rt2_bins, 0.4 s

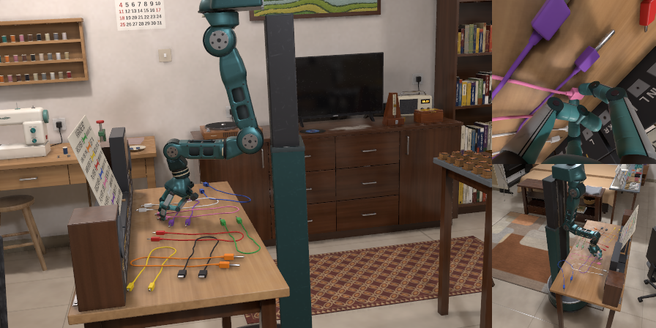R 328 -9 12, 46 13 -88, 85 23 48, 25, tips 0 30 107, 15 9 150, -14 8 149. Base. Camera -52 1838 628, 5 -97 -23, -100 -4 -5

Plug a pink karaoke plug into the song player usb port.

0 128 128 138 128 128 128 238 128 128 128 128 128 128 128 128 128 128 128 128
